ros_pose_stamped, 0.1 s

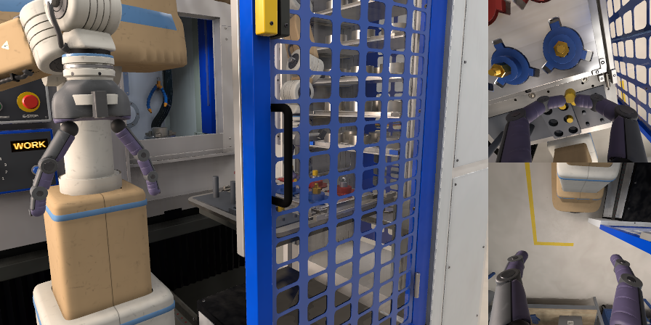R 340 -64 183, 0 0 -100, 0 100 0, 126, tips 0 -74 146, 0 74 147. L 127 498 81, 0 0 -100, 97 -25 0, 11, tips 0 15 130, 0 -13 131. Base. Camera 833 -186 304, -80 58 -17, 59 81 -2
right_pose: {position: {x: 0.3397, y: -0.0643, z: 0.1835}, orientation: {x: 0.000, y: -1.000, z: 0.000, w: 0.001}}
right_gripper: {position: 0.1261}
right_thumb: {thumb_x: 0.0000, thumb_y: -0.0744, thumb_z: 0.1461}
right_index: {index_x: 0.0000, index_y: 0.0736, index_z: 0.1467}
left_pose: {position: {x: 0.1275, y: 0.4984, z: 0.0807}, orientation: {x: -0.791, y: -0.611, z: -0.001, w: 0.002}}
left_gripper: {position: 0.0113}
left_thumb: {thumb_x: 0.0000, thumb_y: 0.0149, thumb_z: 0.1297}
left_index: {index_x: 0.0000, index_y: -0.0130, index_z: 0.1305}
base: {forward: 0.0000, left: 0.0000, turn_left: 0.000}

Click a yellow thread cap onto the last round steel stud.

right_pose: {position: {x: 0.3396, y: -0.0646, z: 0.1835}, orientation: {x: 0.000, y: -1.000, z: 0.000, w: 0.002}}
left_pose: {position: {x: 0.1301, y: 0.5528, z: 0.0910}, orientation: {x: -0.791, y: -0.611, z: 0.000, w: 0.001}}
left_gripper: {position: 0.0000}
left_thumb: {thumb_x: 0.0000, thumb_y: 0.0116, thumb_z: 0.1275}
left_index: {index_x: 0.0000, index_y: -0.0080, index_z: 0.1282}
base: {forward: 0.0000, left: 0.0002, turn_left: 0.000}
